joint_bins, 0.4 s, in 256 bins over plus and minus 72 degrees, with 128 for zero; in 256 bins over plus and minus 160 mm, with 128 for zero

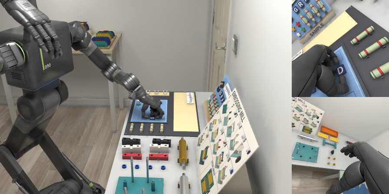R joints 115 58 -54 82 -101 114 -161, 425 -408 548, -1 0 -100, 100 0 -1, 96, tips 15 -12 123, 21 106 124, 4 106 125, -13 107 122, -28 104 102. L joints 18 34 -36 111 6 -85 62, 447 230 -3, 0 0 -100, -93 -37 0, 19, tips 17 -24 106, 17 -72 108, 6 -44 73, -10 -41 64, -22 -39 56. Torso joints 348. Base. Camera 1080 -1048 818, -42 80 -44, 89 45 -2

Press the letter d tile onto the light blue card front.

128 128 128 128 128 128 128 255 128 128 128 128 128 128 128 128 128 128 128 128 128 128 128 132 127 129 124 131 129 125 48 128 128 128 128 129 129 128 128 128 128 128 128 128 128 129 128 128 128 128
